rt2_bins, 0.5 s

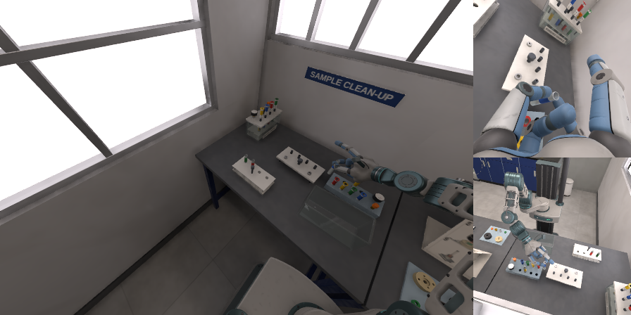R 655 171 165, 40 73 -56, 88 -48 0, 10, tips 0 -14 157, 94 0 158, 0 15 158, 24 0 98. Base. Camera -2 215 733, 49 44 -76, 67 -74 0

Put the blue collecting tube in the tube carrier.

0 73 199 139 129 128 156 255 128 128 128 128 128 128 128 128 128 128 128 128 128 128 128
